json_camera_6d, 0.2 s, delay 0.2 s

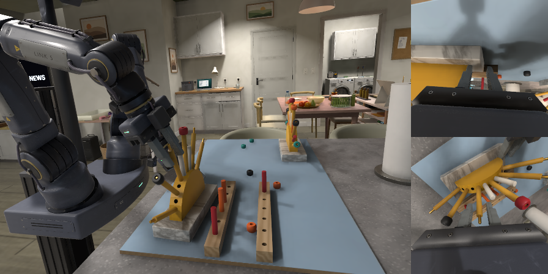R -71 41 555, 46 79 40, 49 -60 63, 29. L -24 125 757, 69 70 -19, 47 -23 85, 30. Base. Camera 361, -7 -97 -25
{"right": {"position": [-0.071, 0.041, 0.555], "rotation": [-0.739, 0.101, 0.666, 0.488, -0.602, 0.632], "gripper": 0.029}, "left": {"position": [-0.024, 0.125, 0.757], "rotation": [-0.557, 0.673, 0.486, 0.467, -0.231, 0.854], "gripper": 0.030}, "base": [0.000, 0.000, 0.000]}

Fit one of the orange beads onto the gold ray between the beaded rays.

{"right": {"position": [-0.064, 0.030, 0.543], "rotation": [-0.746, 0.104, 0.658, 0.483, -0.596, 0.642], "gripper": 0.029}, "left": {"position": [-0.024, 0.139, 0.763], "rotation": [-0.573, 0.645, 0.506, 0.467, -0.250, 0.848], "gripper": 0.030}, "base": [0.000, 0.000, 0.000]}
